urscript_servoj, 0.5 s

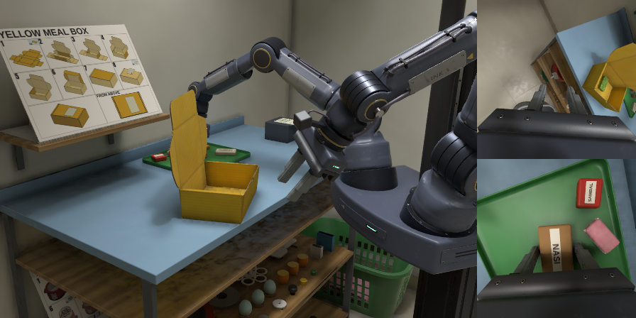R joints 33 48 -29 58 23 61 -83, 473 -616 839, 19 8 -98, 38 -92 0, 70. L joints 7 6 8 116 6 34 -3, 456 174 1015, 42 -38 -82, 0 -91 42, 40. Torso joints 484. Base. Camera 815 947 1346, -30 -90 -31, -95 31 1
servoj([0.5823, 0.8291, -0.5117, 1.0101, 0.4066, 1.0585, -1.4534]) # right
rq_move(92) # right
servoj([0.1291, 0.0984, 0.1418, 2.0192, 0.1072, 0.5876, -0.0531]) # left
rq_move(163) # left
set_torso([0.484])
set_base([0.000, 0.000, 0.0000])

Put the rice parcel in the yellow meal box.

servoj([0.5830, 0.8266, -0.5090, 1.0163, 0.4089, 1.0512, -1.4572]) # right
rq_move(118) # right
set_base([0.000, 0.000, -0.0003])
